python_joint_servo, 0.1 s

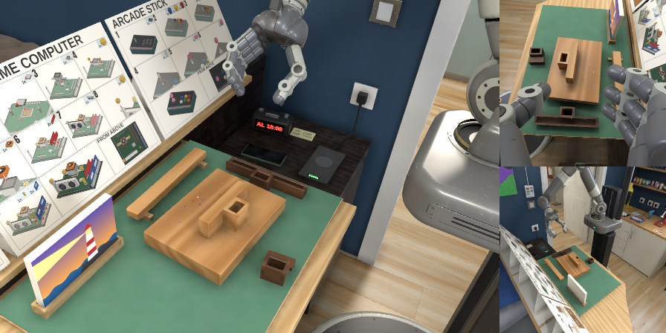R joints 22 25 2 115 22 84 -75, 505 38 258, -2 75 -66, 100 4 0, 73, tips 0 -56 176, 30 40 178, 0 40 178, -30 40 178. Torso joints 831. Base. Camera 128 803 709, 35 -71 -61, -87 -49 8
arm.servo_j([0.390, 0.433, 0.037, 2.007, 0.386, 1.462, -1.308])
arm.gripper.move(0.073)
arm.move_thumb(0.000, -0.056, 0.176)
arm.move_index(0.030, 0.040, 0.178)
arm.move_middle(0.000, 0.040, 0.178)
arm.move_ring(-0.030, 0.040, 0.178)
torso.move(0.831)
base.move(0.000, 0.000, 0.000)

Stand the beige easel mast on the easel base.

arm.servo_j([0.273, 0.477, 0.021, 1.932, 0.325, 1.380, -1.118])
arm.gripper.move(0.057)
arm.move_thumb(0.000, -0.044, 0.176)
arm.move_index(0.030, 0.035, 0.178)
arm.move_middle(0.000, 0.035, 0.178)
arm.move_ring(-0.030, 0.035, 0.178)
